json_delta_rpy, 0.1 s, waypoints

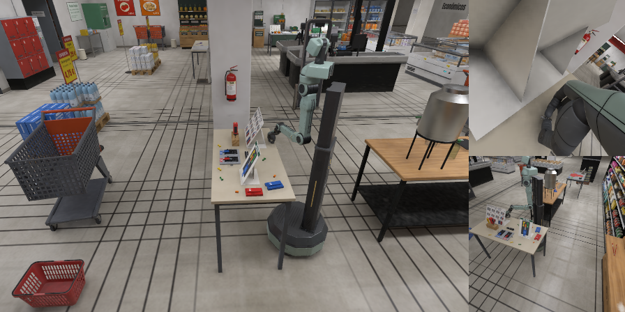R 431 -254 863, 0 0 -100, 75 -66 0, 0, tips 22 42 129, 25 67 131, 8 54 78, -13 51 69. Base. Camera -374 1963 2133, 41 -75 -52, -88 -48 0

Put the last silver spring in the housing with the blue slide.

{"arm": {"position": {"x": 4.9, "y": 54.6, "z": 29.3}, "rotation": {"roll": -0.7, "pitch": 1.2, "yaw": -9.7}, "thumb": {"thumb_x": 0.6, "thumb_y": 3.8, "thumb_z": -1.5}, "index": {"index_x": 0.5, "index_y": -3.5, "index_z": -1.7}, "middle": {"middle_x": 0.0, "middle_y": 0.0, "middle_z": -0.1}, "ring": {"ring_x": 0.0, "ring_y": 0.0, "ring_z": -0.1}}}
